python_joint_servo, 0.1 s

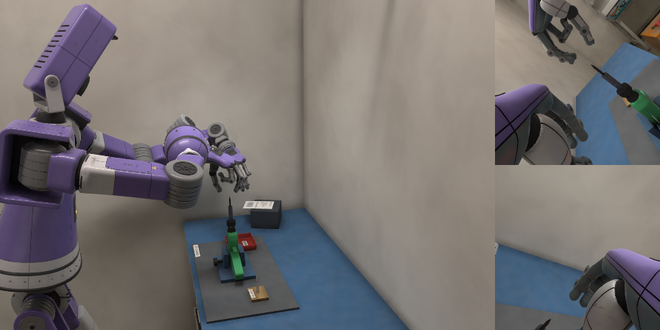R joints 85 11 -74 102 33 -115 97, 482 19 291, 10 -1 -100, 90 -43 9, 38, tips 15 20 124, 24 73 125, 6 73 125, -10 40 66. L joints 59 31 -24 69 90 -80 -82, 565 165 235, 31 -29 -91, 1 95 -30, 18, tips 15 -30 125, 24 -63 125, 6 -63 125, -10 -40 66. Torso joints 526. Base. Camera 208 -1286 771, 24 93 -29, 96 -26 -4
right.servo_j([1.491, 0.194, -1.293, 1.779, 0.582, -2.006, 1.701])
right.gripper.move(0.038)
right.move_thumb(0.015, 0.020, 0.124)
right.move_index(0.024, 0.073, 0.125)
right.move_middle(0.006, 0.073, 0.125)
right.move_ring(-0.010, 0.040, 0.066)
left.servo_j([1.032, 0.540, -0.410, 1.204, 1.579, -1.403, -1.428])
left.gripper.move(0.018)
left.move_thumb(0.015, -0.030, 0.125)
left.move_index(0.024, -0.063, 0.125)
left.move_middle(0.006, -0.063, 0.125)
left.move_ring(-0.010, -0.040, 0.066)
torso.move(0.526)
base.move(0.000, 0.000, 0.000)

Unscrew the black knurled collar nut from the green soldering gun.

right.servo_j([1.580, 0.129, -1.372, 1.636, 0.723, -2.014, 1.858])
right.gripper.move(0.037)
right.move_thumb(0.015, 0.020, 0.125)
left.servo_j([1.033, 0.541, -0.410, 1.208, 1.579, -1.403, -1.425])
left.move_index(0.024, -0.063, 0.126)
left.move_middle(0.006, -0.064, 0.125)
